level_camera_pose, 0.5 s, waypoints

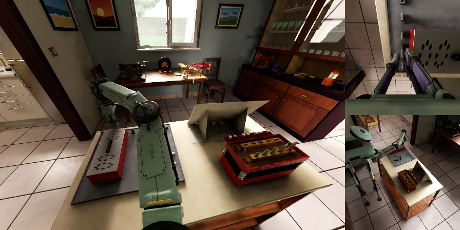R -360 460 556, 0 100 0, 20 0 -98, 14. Base. Camera 572, 0 58 82, 100 0 0
R410615389500600500520500402014 B500500500

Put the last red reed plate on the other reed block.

R410625389500600500520500402014
